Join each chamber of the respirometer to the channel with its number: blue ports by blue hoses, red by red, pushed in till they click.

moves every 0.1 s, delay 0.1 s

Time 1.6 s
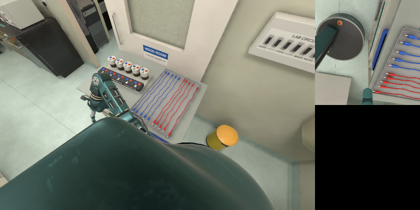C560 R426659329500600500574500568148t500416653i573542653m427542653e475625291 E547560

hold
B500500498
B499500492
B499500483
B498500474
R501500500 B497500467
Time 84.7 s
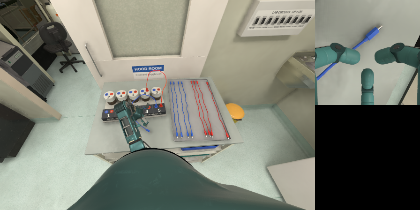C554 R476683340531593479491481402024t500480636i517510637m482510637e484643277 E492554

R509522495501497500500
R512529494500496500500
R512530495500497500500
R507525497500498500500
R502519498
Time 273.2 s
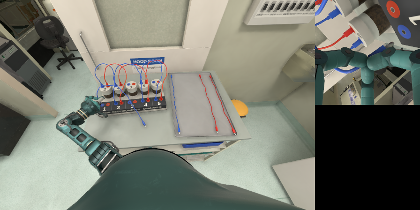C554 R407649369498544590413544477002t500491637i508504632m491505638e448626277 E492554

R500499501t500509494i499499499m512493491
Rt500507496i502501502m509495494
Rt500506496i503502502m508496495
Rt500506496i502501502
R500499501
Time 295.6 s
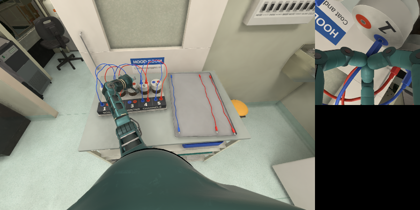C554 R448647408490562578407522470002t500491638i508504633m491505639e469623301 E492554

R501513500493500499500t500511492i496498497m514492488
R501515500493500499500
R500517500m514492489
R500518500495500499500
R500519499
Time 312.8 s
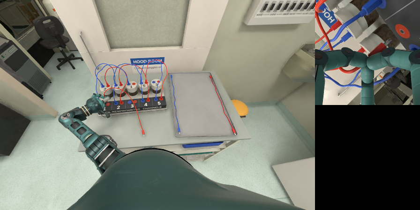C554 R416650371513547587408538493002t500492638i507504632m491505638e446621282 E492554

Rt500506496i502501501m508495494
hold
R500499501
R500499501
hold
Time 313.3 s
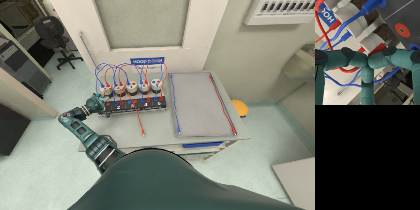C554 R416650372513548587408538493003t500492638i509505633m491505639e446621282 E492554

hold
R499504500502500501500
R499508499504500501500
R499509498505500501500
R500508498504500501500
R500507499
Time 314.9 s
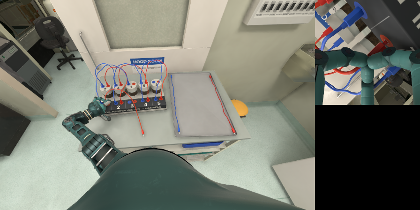C554 R415658371512549587407535493002t500492638i508505633m491505639e444619284 E492554

R502512499485500501500t500511492i496498497m515492488
R502514500486500501500
R502516500487500500500
R502518500489500500500
R501517499492500500500
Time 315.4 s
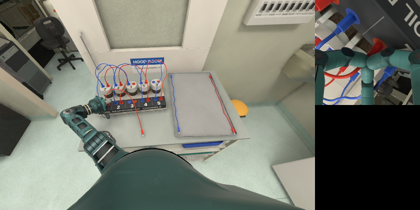C554 R415659371510565576406530487002t500492638i507504633m490506638e444618287 E492554

R501518498
R501519498496499498500
hold
R501518497
R501514497
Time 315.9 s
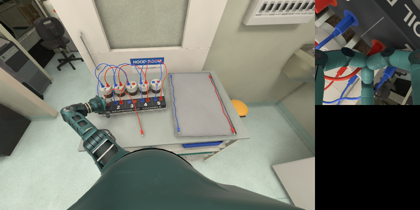C554 R414660372509567573405529485002t500492638i507504633m490506638e444617288 E492554

R501510497
hold
R501510497
hold
hold
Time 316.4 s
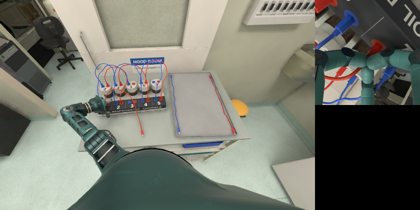C554 R415659371509568572405529485002t500492638i507504633m490506638e445617287 E492554

hold
hold
hold
hold
hold
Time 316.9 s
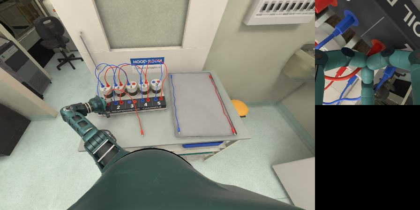C554 R415659371509568572405529485002t500492638i507504633m490506638e445617287 E492554

R500505499499500499500t500509493i498499498m514492490
R500501500500500500500t500502496i502501500m506497494
R500500500t500492498i508505503m496502497
R499498498t500488500i510506504m492505499
R499489492t500488500m491505499
R498480486t500493500m491505501
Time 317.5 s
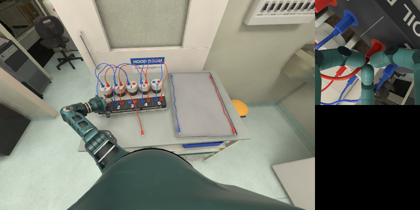C554 R416659370509568572405529485012t500485636i513508635m488507635e446618286 E492554

R498471479t500498499
R497464475m498501500
R497461473t500501500m501499500
R497461475500499500500m502499500
R498468480
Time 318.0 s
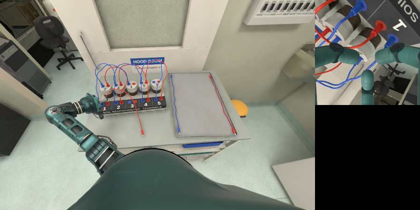C554 R414643359509568572405528485026t500479636i518510636m480511636e446623279 E492554

R499477486
R499488493
R500496498501500499500
hold
R500501500500500500500
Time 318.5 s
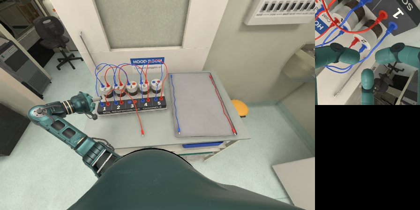C554 R413632352508568573406529484024t500480636i518510636m482510636e444623277 E492554

R500500500
R500495500e500495500
R500487501e500487500
R500480501e500481500
R501479500e500480500
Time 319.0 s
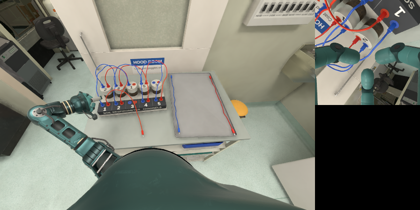C554 R413632353508568573406529484024t500480636i518510636m482510636e444622277 E492554

R501483499e501481499
R500491500e501489499
hold
hold
hold
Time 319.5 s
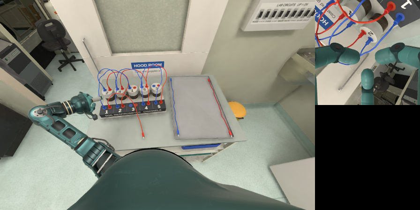C554 R413632353508568573406529484024t500480636i518510636m482510636e444623277 E492554

hold
R512501496497498499500
R524503492493496497500
R536505490489494495500
R543506488486492494500
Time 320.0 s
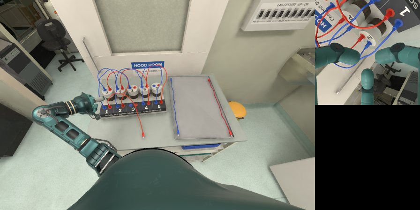C554 R420633350507573568407530478024t500480636i518510636m482510636e451628276 E492554

R546506487485491494500
R547507486485491493500
R545509486485491493500
R544510487485490493500
R541513488485490494500
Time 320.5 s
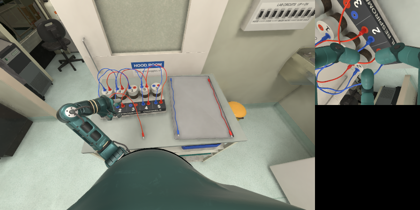C554 R442637343506587549416531456024t500480636i518510636m482510636e462636275 E492554

R537517489485490494500
R532522491485491494500
R528527493484492495500
R523530494484493496500
R520531495483494497500
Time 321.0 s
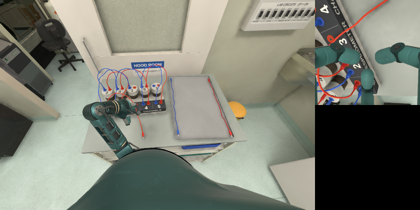C554 R461648337509597524428523434024t500480636i518510636m482510636e474641275 E492554

R518532496482495497500
R516532497482496498500
R514531498482497499500
R513529498483499499500
R511523498486499499500
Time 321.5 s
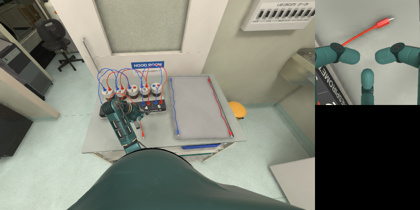C554 R471665334512599491436501424024t500480636i518510636m482510636e481642276 E492554

R508516498490499500500
R504508499495500500500
hold
R500500500500500500500
hold
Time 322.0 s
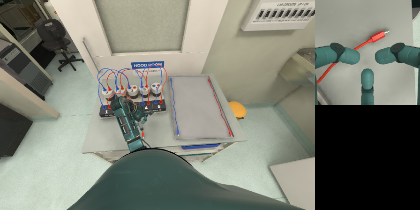C554 R474673332513596476436489424024t500480636i518510636m482510636e482642279 E492554

R500502499500501500500
R501511496497503500500
R503521492494506500500
R505527489493508500500
R505529490494508500500
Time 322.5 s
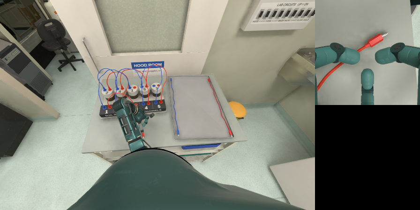C554 R475679330511594469431485429024t500480636i518510636m482510636e483642278 E492554

R503526494496505500500
R501519497
R500510499500501500500
hold
R500502500
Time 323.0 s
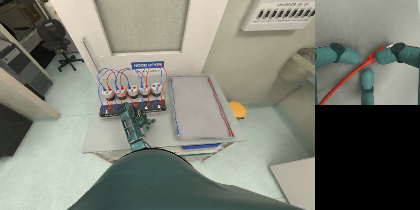C554 R476689327509593464427481434025t500480636i518510636m482510636e484643277 E492554

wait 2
R500504500t500501500m501499500
R500505500t500504500i497498501m504498500
R500507500
R500508500t500504501m503498501
R500509500t500503501m503498501
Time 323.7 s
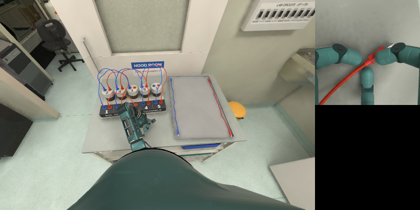C554 R476689328509593464427482434020t500483636i517510634m485509636e484643278 E492554

R500509500t500503501m503498501
Rt500503501i502501503m503498501
R500509499t500503501m499501501
Rt500503501
Rt500503501i503502504
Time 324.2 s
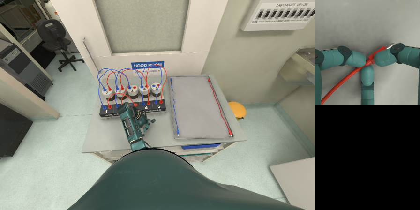C554 R476689328509593464427482434012t500489636i517510633m489506635e484643278 E492554

Rt500499500i502501503m500500501
Rt500501499i499499502m503498499
hold
R501507499
R501504499
R501499499
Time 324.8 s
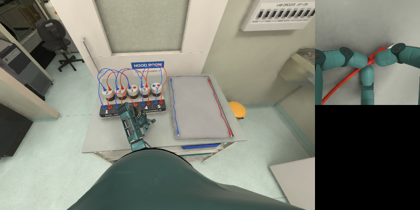C554 R476689328508593464427481434011t500491635i517510632m489506635e484643278 E492554

R501494499
R500488499m503498498
R500483499t500503499i498499500m504498498
R500481499500499500500
R500481500501498500500
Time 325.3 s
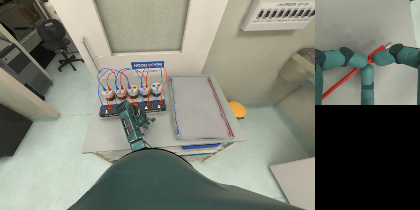C554 R476683327509593464427481434009t500491636i515509634m490506636e484642278 E492554

R500482500502497500500i499499500
R500489500502498501500t500503498m505497497
hold
R500500500500500500500
hold
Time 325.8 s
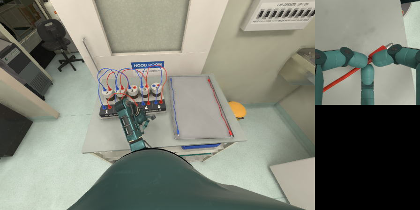C554 R476678327509594467429483432008t500491636i514508634m490506636e484643278 E492554

hold
hold
hold
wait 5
R500494501504498500500
R499487502509496500500
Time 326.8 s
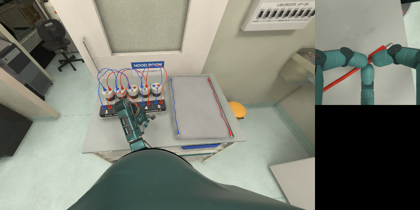C554 R476678327509594467429483431008t500491636i514508634m490506636e484643277 E492554

R498478503513495500500
R497469504516495499500
R496461505518495499500
R496457506518497500500t500504498i499499499m505497497
R496453507518498501500t500505497i498499499m506496496
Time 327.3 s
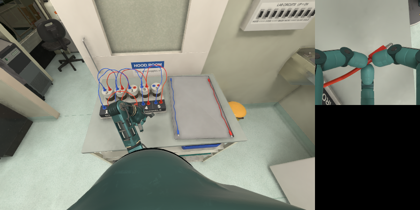C554 R475662330512599496436504423008t500491636i514508634m490506636e483644273 E492554

R495450509518499501500i497498498m507496495
R495449512517501502500t500507496i496498498m509495494
R495449516516502503500t500508495i496498497m510494493
R494452521515502503500i496498497m511494492
R494455526515502503500t500509494i497498499
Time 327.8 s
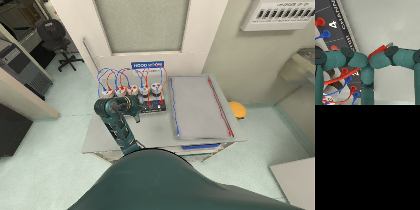C554 R472634338508596528435526429004t500492637i510506631m491505636e475639281 E492554

R494458531515502503500
R494461536515502503500m511494492
R494465539514502503500t500508495i499500500m510494493
R493469542514502504500i500500501m509495494
R493476545515501504500i499500500m510494493
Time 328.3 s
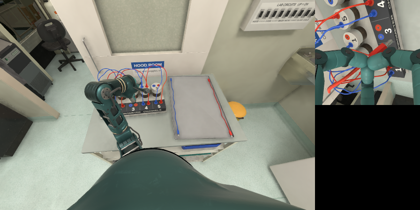C554 R469615355505587550431539439002t500492637i508505631m491505637e469631291 E492554

R493484548515501503500t500510494i498499499m512493492
R492496550514501503500t500510493i497498498m512493491
R492507552514501504500
R492518550513500504500t500511492m513493490
R492526547512499504500
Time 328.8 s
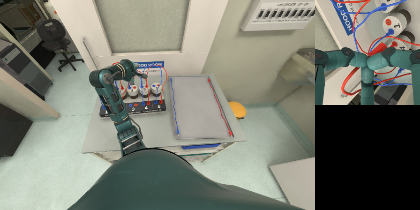C554 R465608382502571570426548453002t500492638i508505632m491505638e471627297 E492554

R491534542512499504500
R491539538511498505500
R491544531510497505500
R491547525510497504500
R493542517508497503500
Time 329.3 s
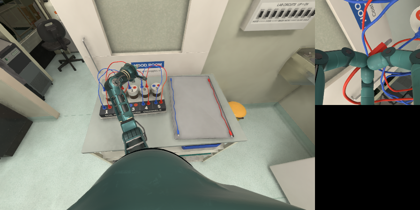C554 R460625405495556583424551461002t500492638i508505632m491505638e475630296 E492554

R495532510505497503500
R497518504
Rt500508494i499500500m510494493
Rt500506496i502501502m507496495
hold
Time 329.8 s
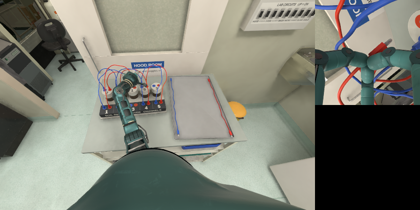C554 R458638410490548587423551462002t500492638i508505632m491505638e477631294 E492554

hold
hold
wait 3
R501503499
R501510500e501509499
R500517500e501518500
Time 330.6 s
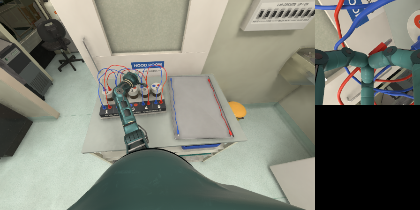C554 R458639410490548587423551462003t500492638i510506634m491505638e477632294 E492554

R500521500e500523500
R499519500e500521500
R500514500e500515500
hold
hold
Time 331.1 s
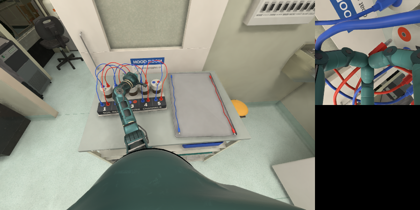C554 R458639410490549587423552462003t500492638i510506634m491505638e477632294 E492554

hold
hold
R500499500500497502500
R500497500500494505500
R502495500500491507500
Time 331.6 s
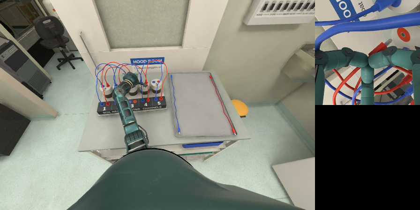C554 R458638410488548587423551461003t500492638i510506634m491505638e477632294 E492554

R502494500500490508500
R502495499500491507500
R501497499500493506500
R500498500500496503500
hold
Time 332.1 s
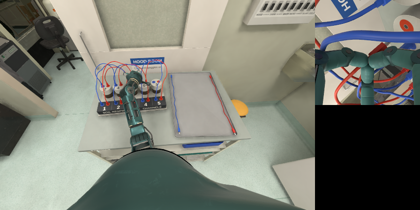C554 R458636410468545583425540448003t500492638i510506634m491505638e483635292 E492554

hold
hold
R500500500500504500500
R500500500500509500500
R498500499500513500500
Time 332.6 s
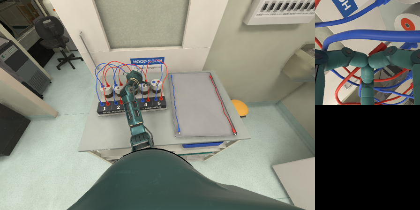C554 R458636410470546584423540451003t500492638i510506634m491505638e482634292 E492554

R498500499500516500500
R498500499500518500500
R498499500500517500500t500507495m508495494
R499499500500514500500t500507496m507496495
R500499500500510500500
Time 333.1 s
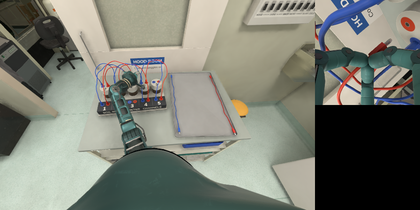C554 R458635410498545589411540477003t500492638i510506634m491505638e473628296 E492554

R500500500500506500500
hold
hold
hold
R500504500
R500509500500499499500
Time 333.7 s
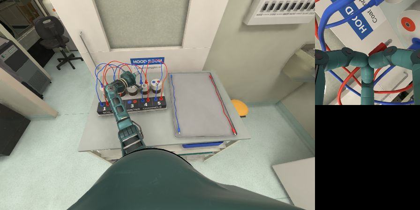C554 R458635410503545589410540482003t500492638i510506634m491505638e471627297 E492554

R500511500
R500511500
R500511500
R500510500
R500508500
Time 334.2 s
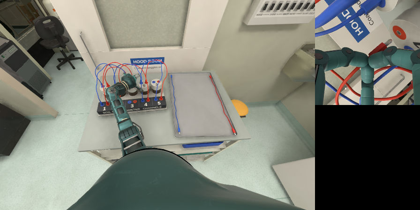C554 R458641410502545589411541482003t500492638i510506634m491505638e471627297 E492554

R500506500
R501505499
R500505500
R500505500
R500505500499500499500
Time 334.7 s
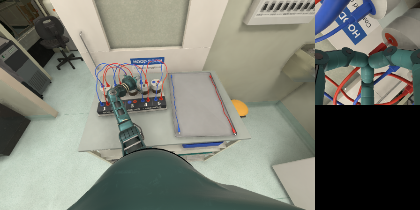C554 R458645409502545589411541482003t500492638i510506634m491505638e472628296 E492554

R500507500498500500500
R500508500496500500500t500508494i499499499m509495493
R500510500492500500500i498499499m510494493
R501511500488500500500t500509494i497498498m511494492
R501511501487500500500t500510493i497498498m512493491
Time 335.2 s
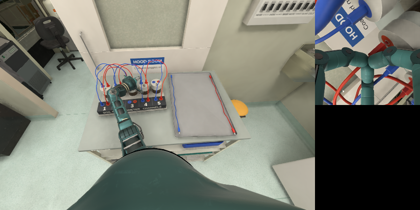C554 R458646410502551586411540479002t500492638i509505633m491505638e471626299 E492554

R500513501486500500500t500511492i496498497m513492490
R500515500486500500500m514492489
R501517500487500499500
R501519500490500499500
R501521500492500499500
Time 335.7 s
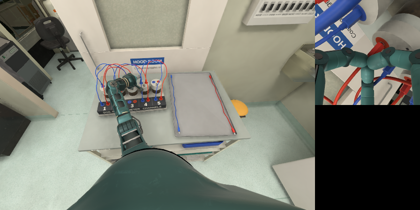C554 R457647410502565576410535472002t500492638i508504633m491505638e470622304 E492554

R501522500
R501523500
hold
R501519497
R501515497
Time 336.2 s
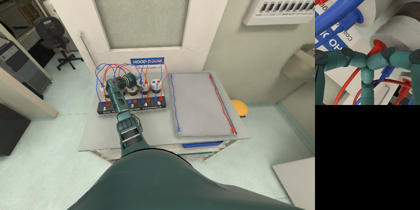C554 R457648411501568573410533471002t500492638i508504633m491505638e469620305 E492554

R501512497
R501511498
hold
hold
R501506499499500500500t500509493i498499498m512493491
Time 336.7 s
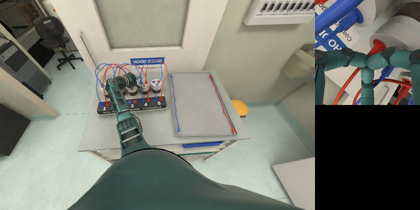C554 R458648410502569572411533470002t500492638i508504633m491505638e470620304 E492554

R500501499500500500500t500501496i502501501m504498495
R500500499t500491498i508505503m495503497
R500497497t500488500i510506504m492505499
R500488491t500488500m490506500
R499477484t500494500m491505501
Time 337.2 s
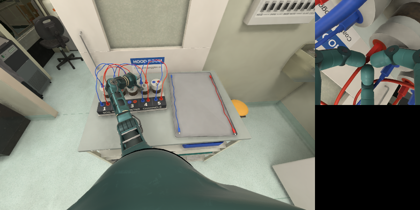C554 R458648409502569572411533470012t500485636i513508635m489506635e470621303 E492554

R499467476497500500500m493504501
R499460470494500500500m498501500
R499457468489500500500m501499500
R499457466484500500500
R499459463484500500500m502499500
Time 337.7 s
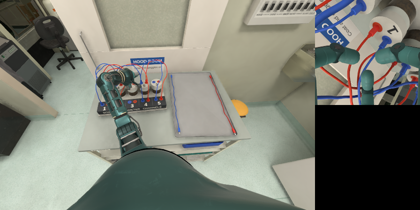C554 R457628393501577564410529466026t500480636i518510637m481511636e468621302 E492554

R500465459486500499500t500500501
R503479453
R506492448
R511500446500500500500
R517503450500500499500
